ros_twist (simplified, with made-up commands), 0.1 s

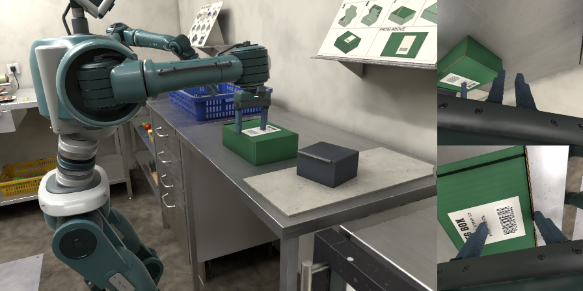R 495 -25 94, -5 0 -100, -100 -4 5, 80. L 468 220 181, 52 -20 -83, 67 70 25, 18. Base. Camera 3 -959 402, 35 88 -33, 92 -39 -4

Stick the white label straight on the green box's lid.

right_twist: {linear: {x: -0.018, y: 0.000, z: 0.010}, angular: {x: 0.00, y: 0.00, z: 0.00}}
right_gripper: {position: 0.085}
left_twist: {linear: {x: 0.000, y: 0.000, z: 0.000}, angular: {x: 0.00, y: 0.00, z: 0.00}}
left_gripper: {position: 0.018}
cmd_vel: {linear: {x: 0.000, y: 0.000}, angular: {z: 0.00}}
